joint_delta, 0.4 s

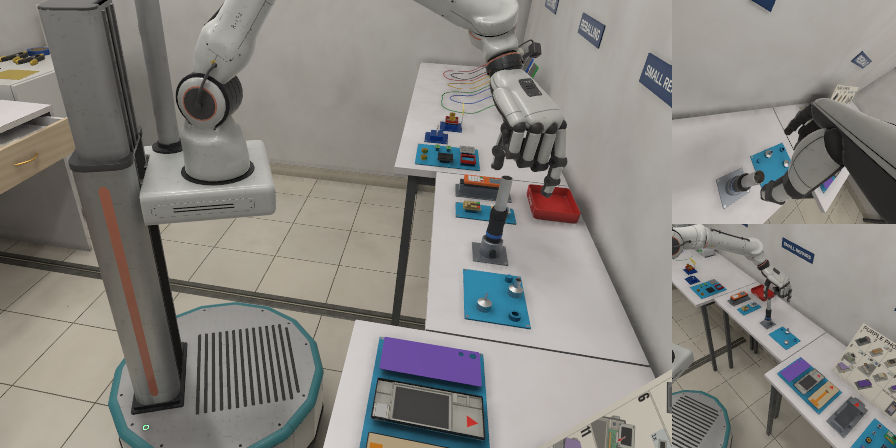R joints 21 24 90 -56 59 60, 644 -329 226, -1 -1 -100, 25 -97 0, 73, tips 22 1 178, 22 130 178, 9 62 106, -14 57 94, -30 55 85. Torso joints 517. Camera 97 -1083 621, 20 83 -52, 98 -21 3

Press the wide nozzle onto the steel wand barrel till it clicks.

R595540540593262390479t500513499i500481500m500499501r500500500l500500500
